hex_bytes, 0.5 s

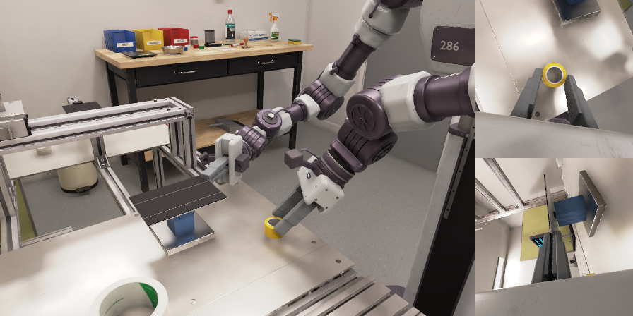R -70 335 603, -45 0 -89, 0 100 0, 2. L 75 385 526, -62 79 2, 4 0 100, 39. Camera 419, 0 43 90, 100 0 0

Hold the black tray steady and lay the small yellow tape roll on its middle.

800800800800800800FFFC55826677800800800FFF
